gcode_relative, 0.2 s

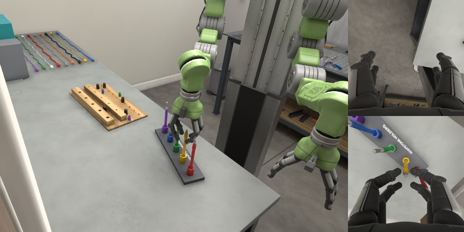R 481 5 150, 0 0 -100, -27 96 0, 19, tips 18 -17 146, 18 17 146, -18 17 146, -18 -17 147. L 452 377 178, 0 0 -100, 0 -100 0, 126, tips 18 74 147, 18 -74 147, -18 -74 147, -18 74 147. Base. Camera 1054 394 670, -67 -51 -54, -65 76 8

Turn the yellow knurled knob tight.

T1 G91 G1 X-4.9 Y6.8 Z-0.7 A-0.2 B0.2 C25.7 S18.5
